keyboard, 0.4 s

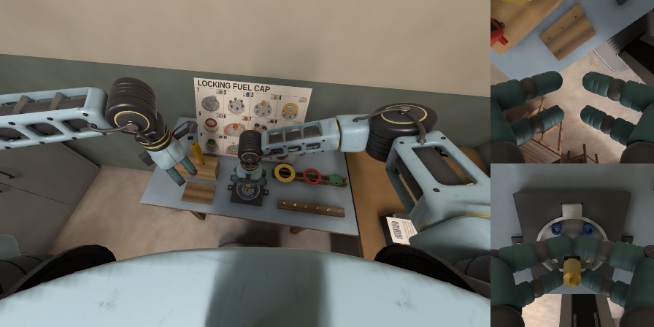R 15 584 261, 0 100 0, 99 0 -14, 0, tips 19 -6 109, 19 8 109, -19 15 109, -19 -15 109. L -179 409 214, 0 100 0, 71 0 -71, 15, tips 19 16 109, 19 -16 109, -19 -15 109, -19 16 109. Base. Head 0 60. Camera 635, 0 87 50, 100 0 0

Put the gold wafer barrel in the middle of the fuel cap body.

R> f5 e1
